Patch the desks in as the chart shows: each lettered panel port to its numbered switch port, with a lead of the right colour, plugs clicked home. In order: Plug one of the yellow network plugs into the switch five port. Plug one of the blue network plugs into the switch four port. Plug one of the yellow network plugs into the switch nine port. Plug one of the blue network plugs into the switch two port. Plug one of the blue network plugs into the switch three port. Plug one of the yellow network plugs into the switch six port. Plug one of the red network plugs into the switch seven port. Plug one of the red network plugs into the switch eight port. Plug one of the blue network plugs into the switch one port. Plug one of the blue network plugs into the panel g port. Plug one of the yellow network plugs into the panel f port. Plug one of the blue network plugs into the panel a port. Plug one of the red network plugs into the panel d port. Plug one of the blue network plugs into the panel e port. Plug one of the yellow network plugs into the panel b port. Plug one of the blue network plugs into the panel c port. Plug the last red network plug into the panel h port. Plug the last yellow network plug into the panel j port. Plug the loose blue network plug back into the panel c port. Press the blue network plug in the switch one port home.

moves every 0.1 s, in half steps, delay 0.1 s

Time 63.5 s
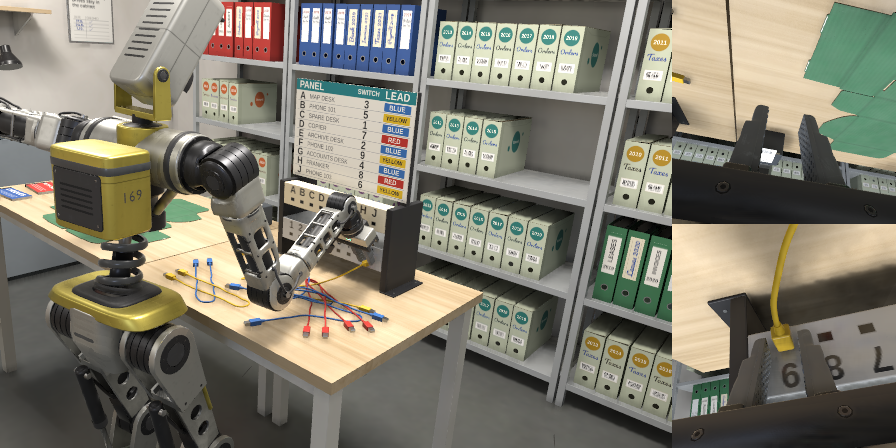C518 R526645619537581545423500564026e469638545 L360624673532587538424500565028e284565611

R433468482500460500500
R408488488498434500500
R390502492498418500500
R382506493500410502500
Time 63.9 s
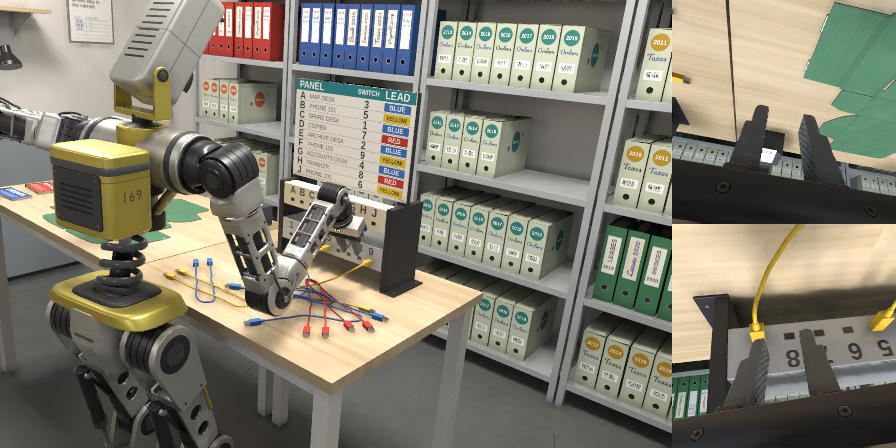C518 R512639616523581553408500540029e468639539 L360624673532587538424500565028e284565611

R378506489500408502500e504502469
R377506487500408500500e519498471
R379504487500408500500e554484465
R381506483498408500500e582470465
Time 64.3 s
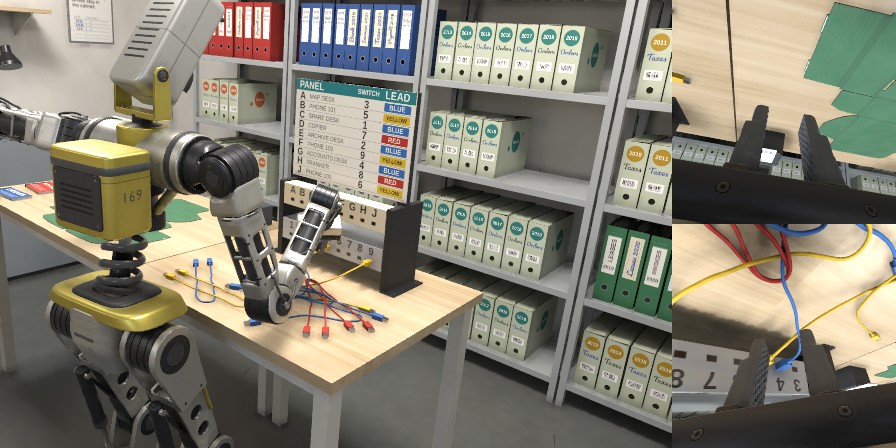C518 R487640614486581556403501476029e470640531 L360624673532587538424500565028e284565611

R382506479498408502500e583462483
R382508479498408502500e570464509
R391514480500416502500e548472526
R405526482500428502500
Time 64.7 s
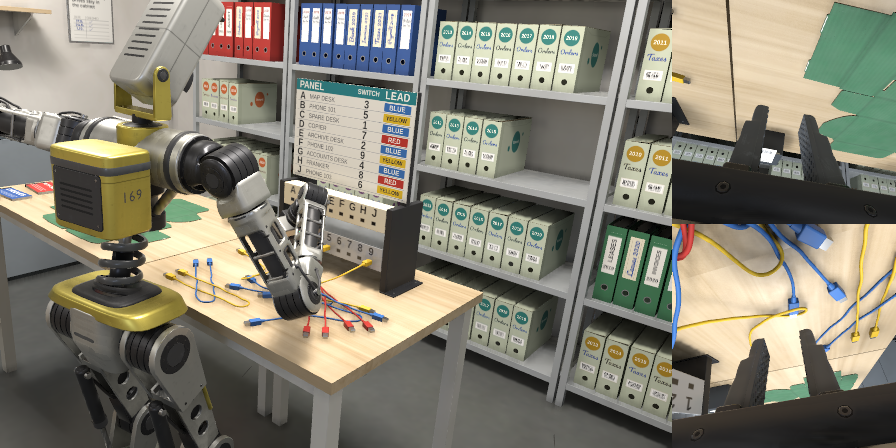C518 R462641609455582535439500421029e486633528 L360624673532587538424500564028e284565611

R426538485500446502500
R449550492500466500500
R467554498500482500500
R480550501
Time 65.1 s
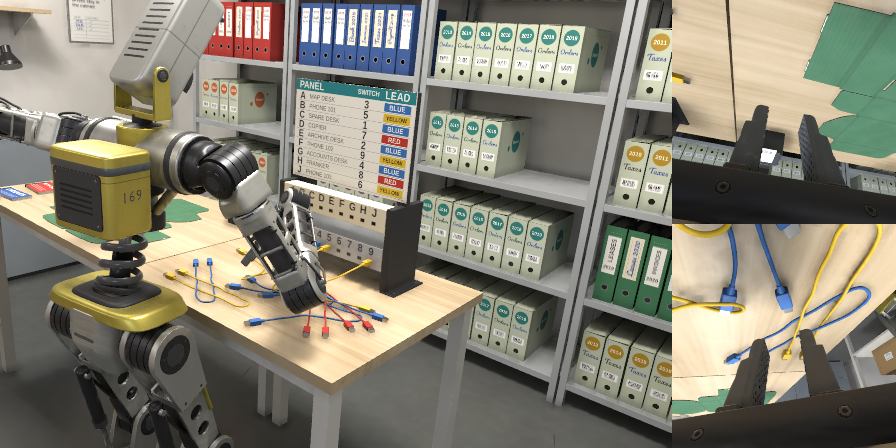C518 R445649606445582514476500403029e487632533 L360624673532587538424500565028e284565611

R490538501
hold
hold
hold
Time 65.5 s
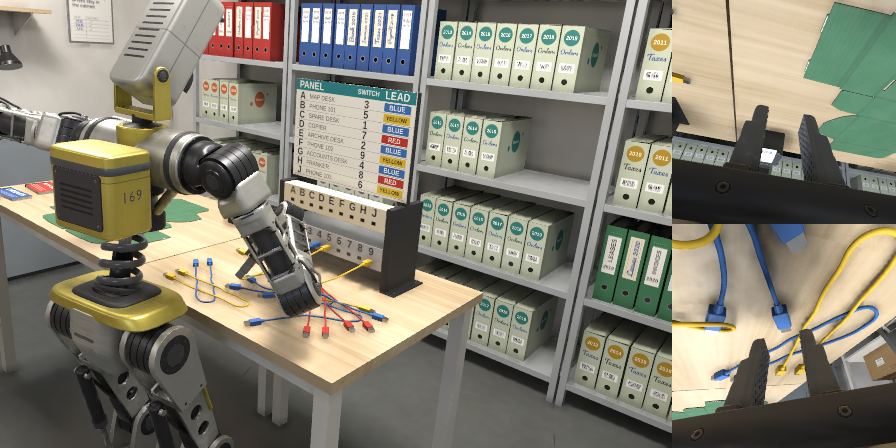C518 R443656606444582512479500402029e485634532 L360624673532587538424500565028e284565611

hold
R492512503
R482524504
R478532505
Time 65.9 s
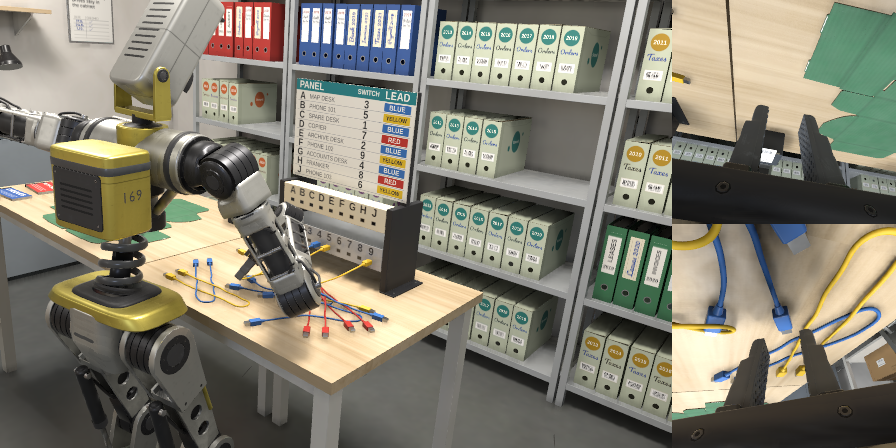C518 R442658607444582512479500402029e484634532 L360624673532587538424500564028e284565611

R480534505
R486530504
R494522501
hold
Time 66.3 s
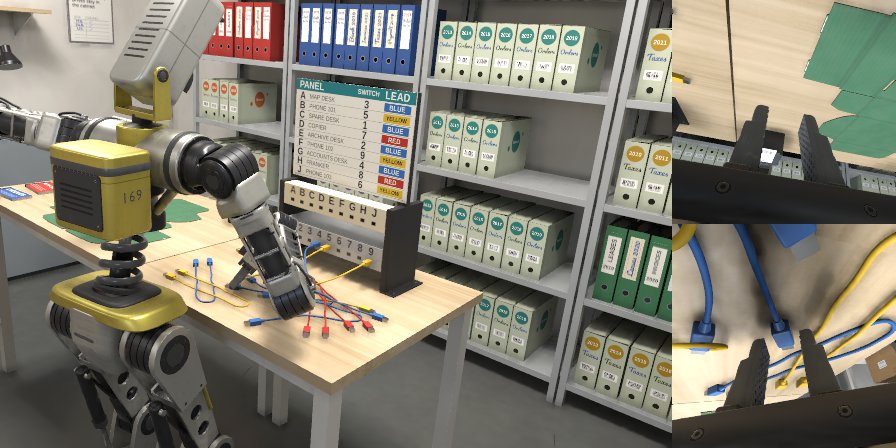C518 R438664608444582512479500402029e481635532 L360624673532587538424500564028e284565611

R500504500500500500471
R500500500
hold
hold
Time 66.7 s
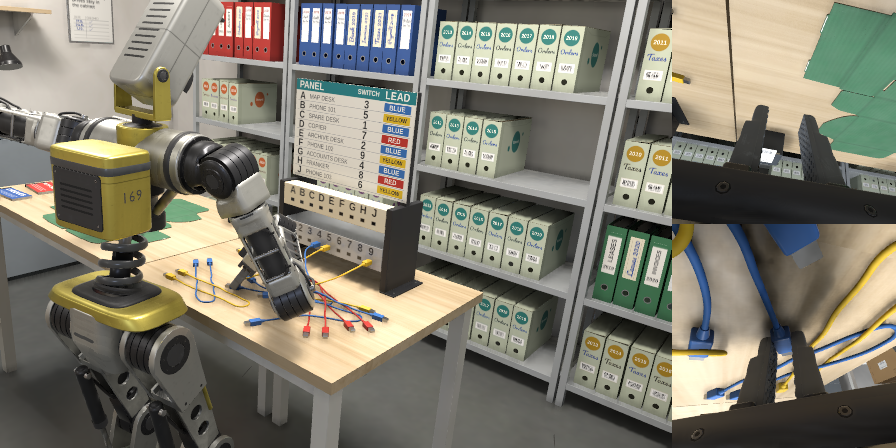C518 R438665608444582512479500402015e481636531 L360624673532587538424500565028e284565611

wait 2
R502498500
R508484499
R514464498
R518442496
R520424497500502500500e516490516
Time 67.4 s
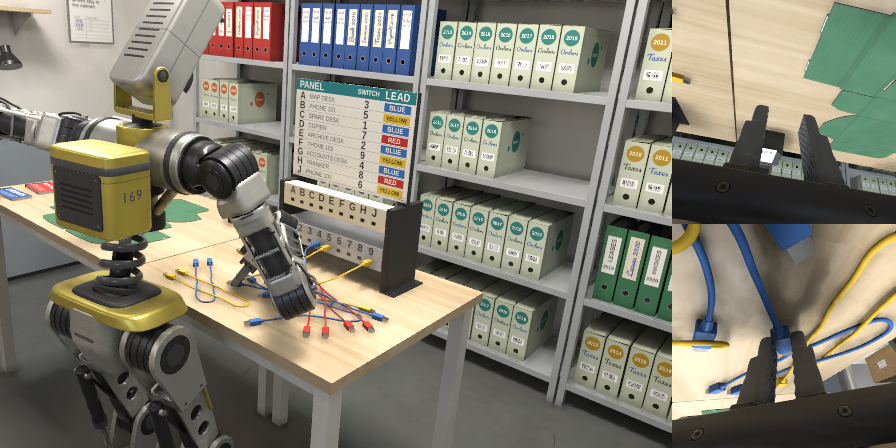C518 R439662607444582512479500402015e483635532 L360624673532587538424500565028e284565611

R520416499500504500500e519486522
R521416507500512500500e535474524
R524424529498538500500e531476522
R525434551498562502500e507490523
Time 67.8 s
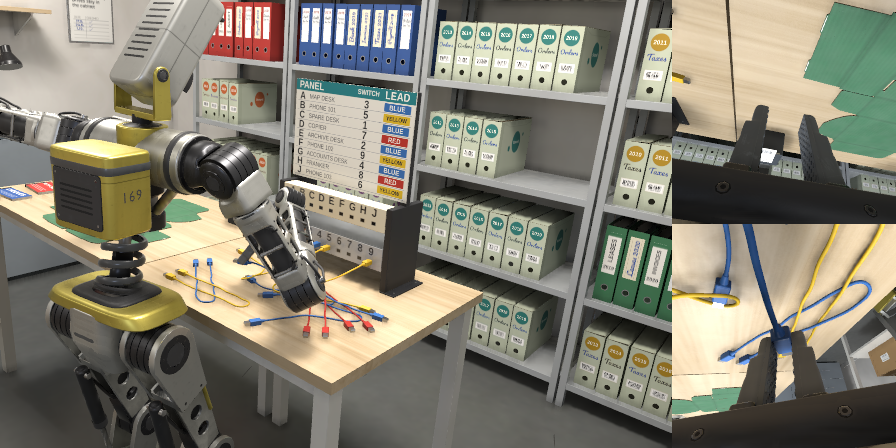C518 R444645607445582515474501403015e488631536 L360624673532587538424500565028e284565611

R524446563500576502500e487504526
R525456567500584500500e478508531
R527468569500586500500e471508538
R529476567502586500500e465508543
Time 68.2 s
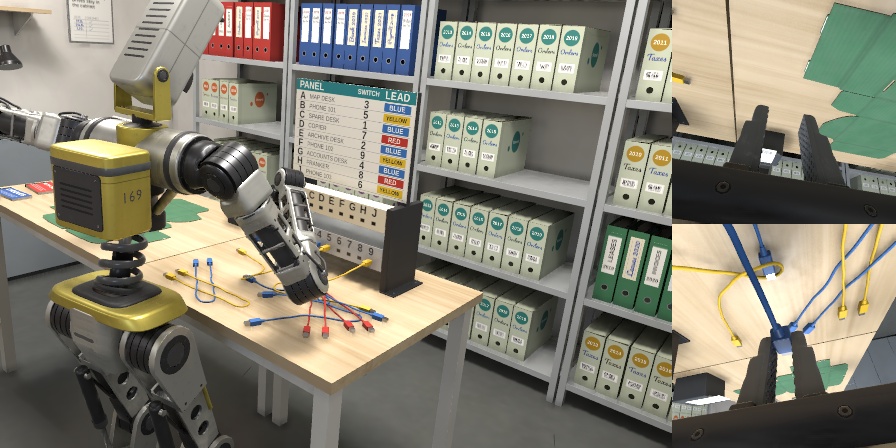C518 R449633620459582540429499429015e487631541 L360624673532587538424500564028e284565611

R530490565500586500500e459508544
R532500562500586500500
R532518560500586500500
R532532558500586498500
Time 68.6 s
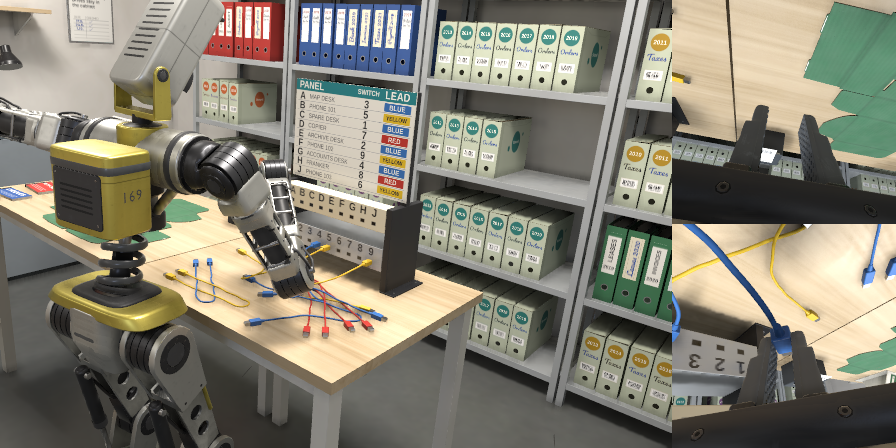C518 R456630634491582556401499485015e479632551 L360624673532587538424500564028e284565611

R531544556500584498500e435506541
R531548553500578500500e431502541
R530546549500562500500
R530538545500544498500
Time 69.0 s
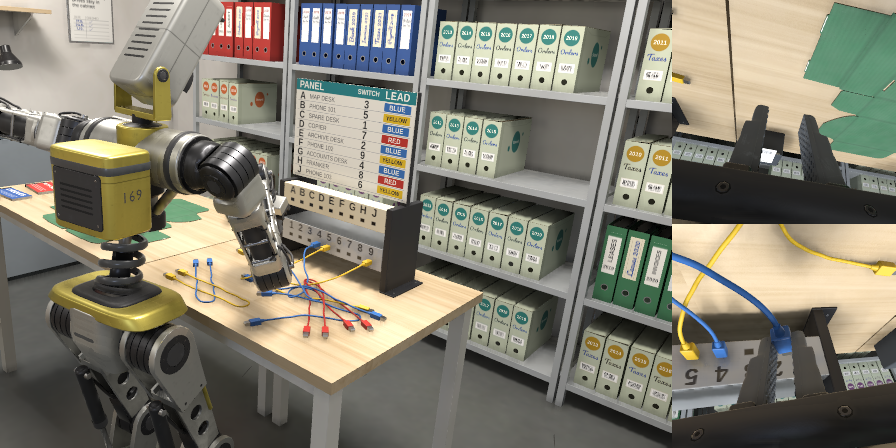C518 R462638646525582551410500544015e466633560 L360624673532587538424500564028e284565611

R529532539500526498500
R529528535500514500500
R526522531
R521518525500502500500
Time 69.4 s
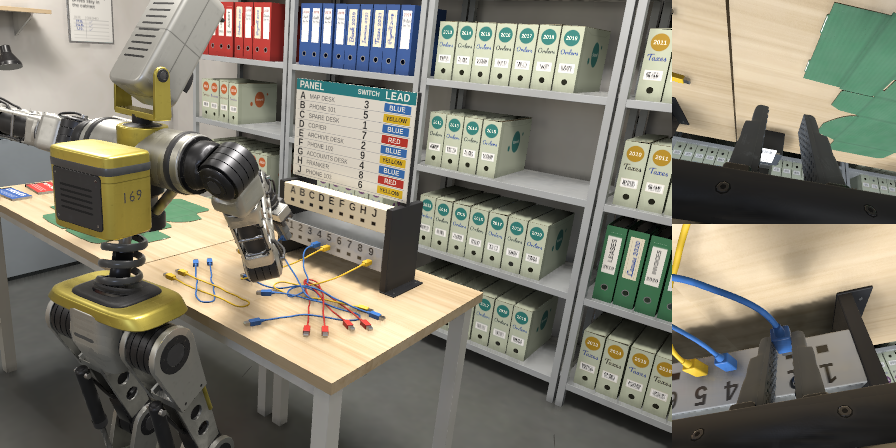C518 R469645655537582544423500564015e461630566 L360624673532587538424500565028e284565611

R512510517
hold
hold
hold
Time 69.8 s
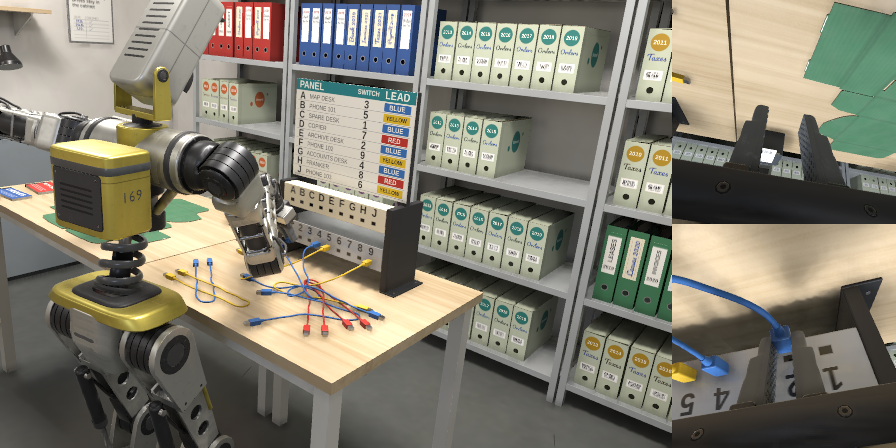C518 R472647658537582544424500564015e462629568 L360624673532587538424500565028e284565611

R507500505502500500500
R514500512
R516500516502500498500
R514500516
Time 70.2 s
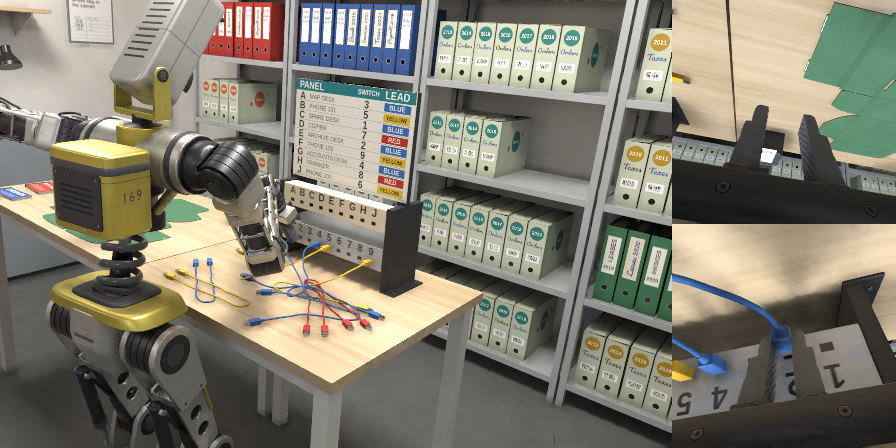C518 R474647660537581544424500564015e462628568 L360624673532587538424500564028e284565611

R512500515
R514500514
R516500518
R517502520
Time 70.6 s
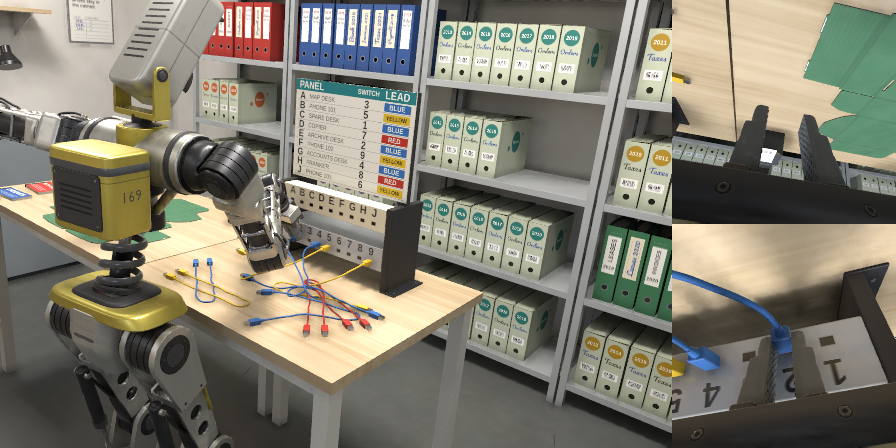C518 R475647662537582544423500564015e463627570 L360624672532587538424500564028e284565611

R516502518
hold
R507502505
R502502500
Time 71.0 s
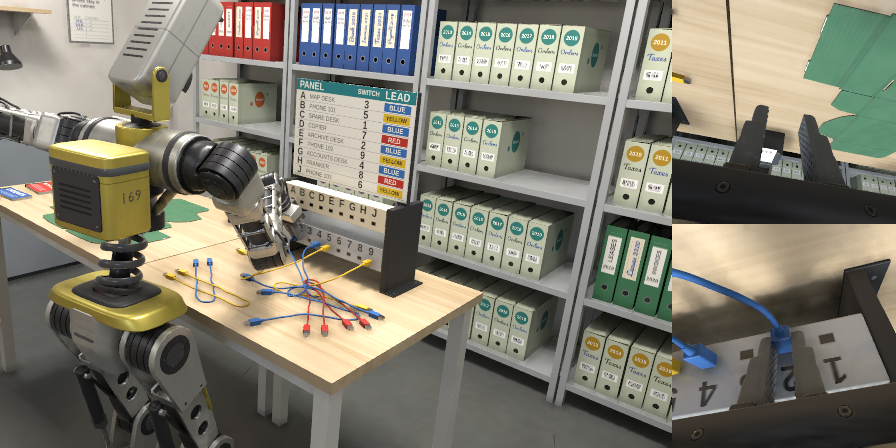C518 R476647663537582544424500564015e463625571 L360624672532587538424500564028e284565611

R500502498
hold
hold
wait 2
R500500498500500500511
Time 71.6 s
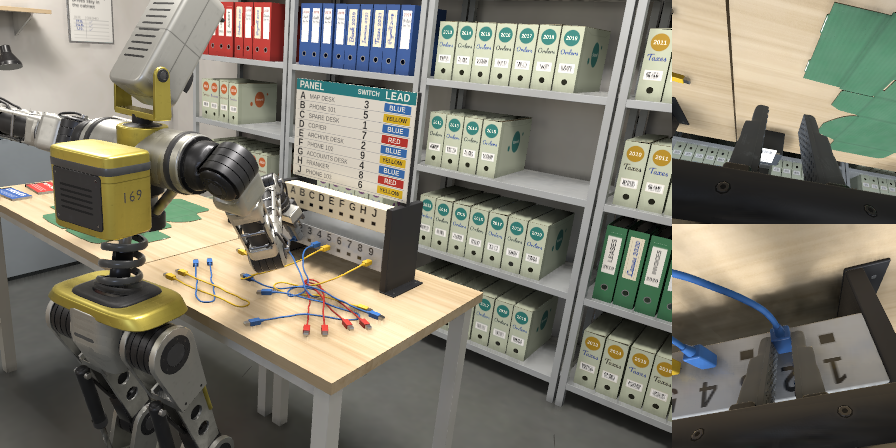C518 R476647663538581545423500564015e463626570 L360624673532587538424500565028e284565611

hold
R500500500
hold
R496490497
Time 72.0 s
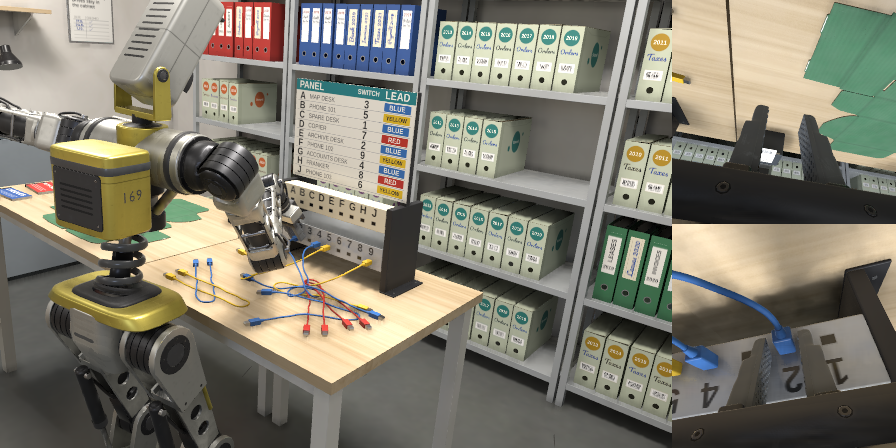C518 R476647663538581545423500564026e463626570 L360624673532587538424500565028e284565611

R491474489
R485462478500494500503
R482458468498482500500
R484468456498462500500
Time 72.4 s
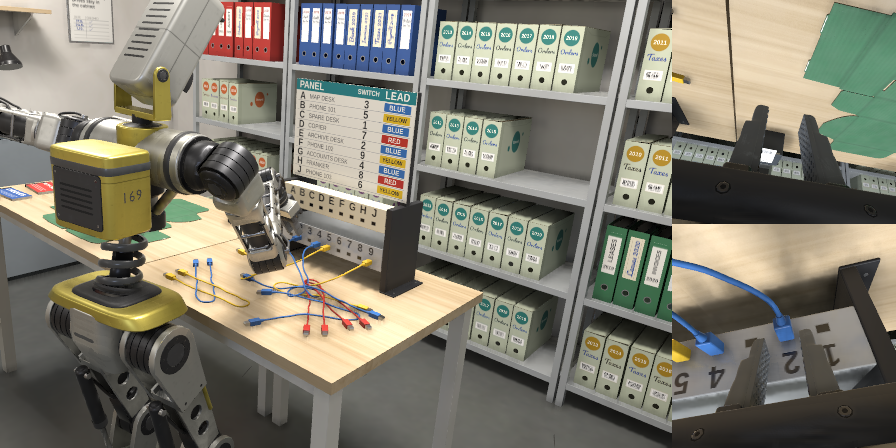C518 R474641660536581546421500562029e463627570 L360624673532587538424500565028e284565611

R489488445500438500500e554524435
R492504437500422500500
R493508432498416500500
R491508431498414500500
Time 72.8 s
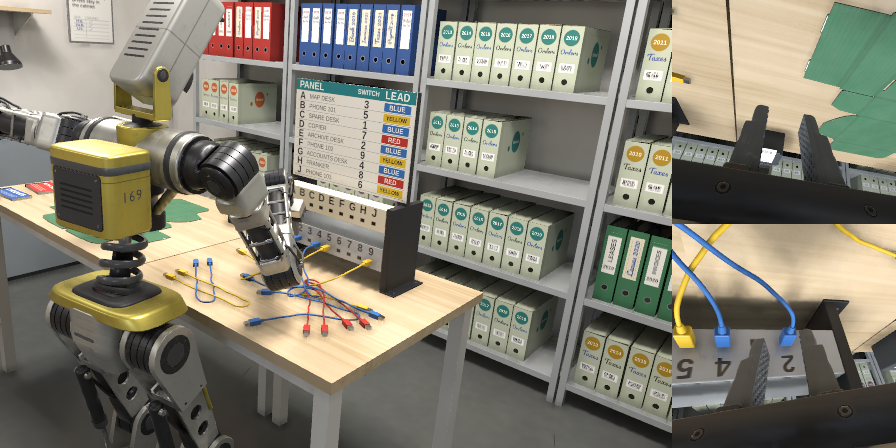C518 R471639647512581557402500520029e473631557 L360624673532587538424500565028e284565611

R491508429500412502500
R493508426500412502500
R492506424500412500500
R492506422498414500500
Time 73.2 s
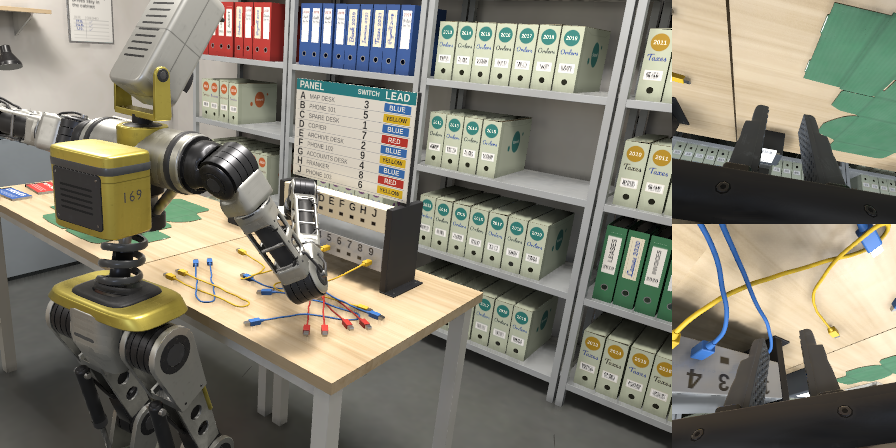C518 R469641632476582553409500457029e487630541 L360624673532587538424500565028e284565611

R496508420498414500500e540476469
R498508420500412500500e533478478
R498508418500412500500e530476486
R500510419498416500500e529474492
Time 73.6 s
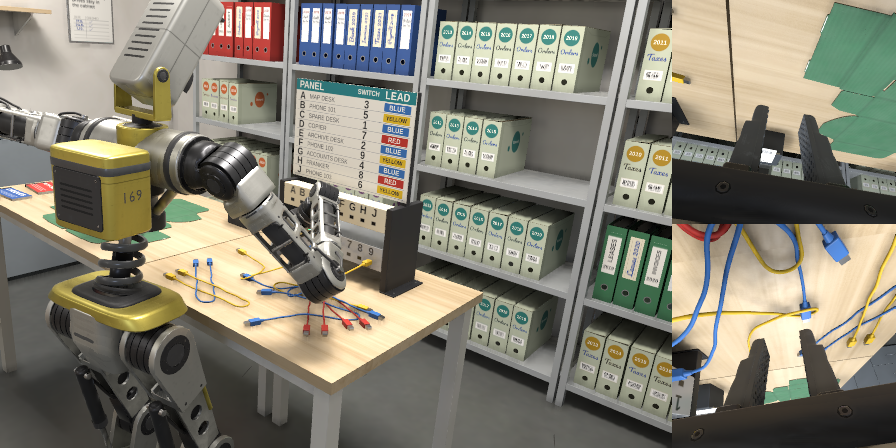C518 R468642615450582528453501412029e496625533 L360624673532587538424500565028e284565611

R500516423498420500500e537464493
R498528438498434500500e539460491
R494544454500454500500e521476491
R490552473500474502500
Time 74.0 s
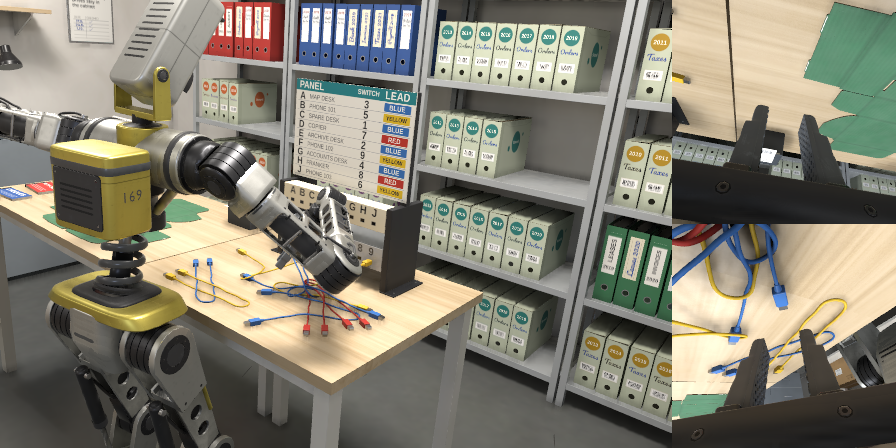C518 R468647600443582498504500400029e504618531 L360624673532587538424500564028e284565611

R488548487
R492534497
R496516501500500498500
hold
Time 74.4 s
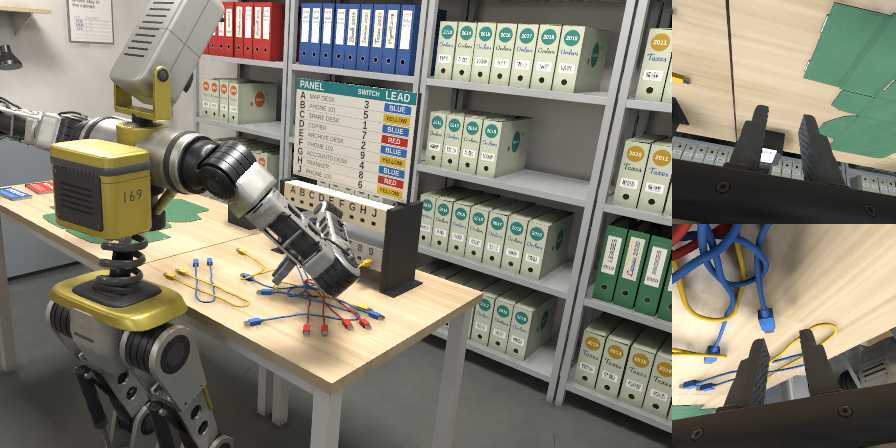C518 R466656598443582494511500401029e503619530 L360624673532587538424500564028e284564611

hold
R500500500
R493504505500506498500
R482514514501518492500
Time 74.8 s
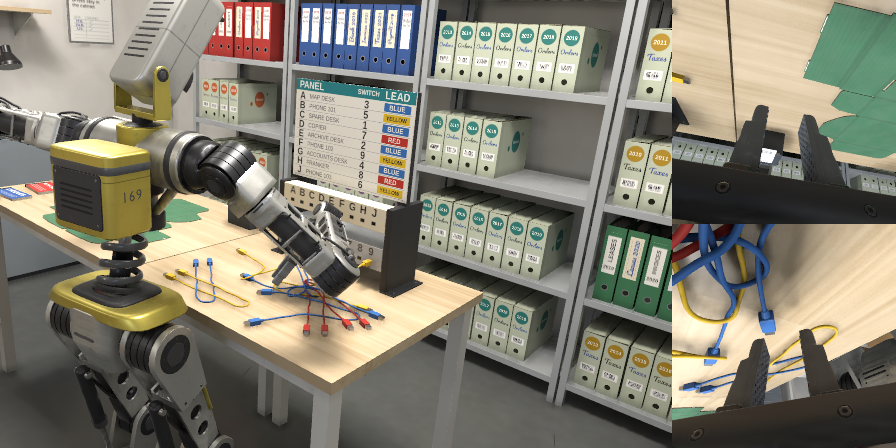C518 R466656598443582494511500401029e503619530 L360624673532587538424500565028e284565611

R472526520501522490500
R472534516501518492500
R479536511499510496500
R488530504500504498500
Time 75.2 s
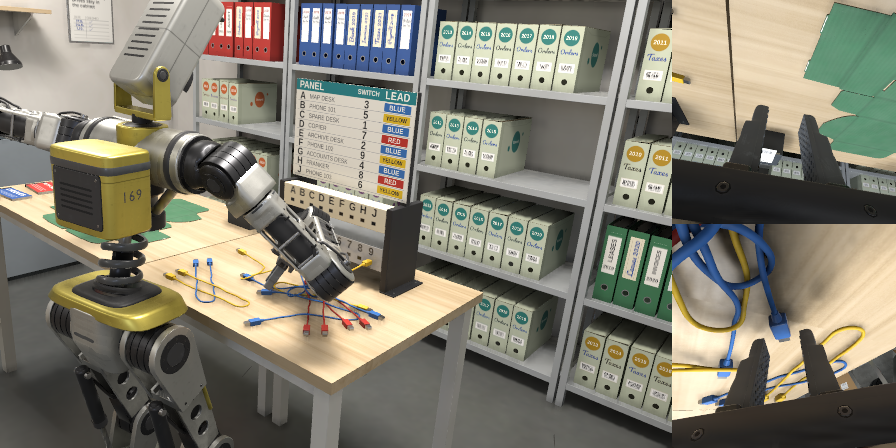C518 R460662601448585501498500400029e500622530 L360624673532587538424500565028e284565611

R496520501
hold
R500502500500500500471
hold
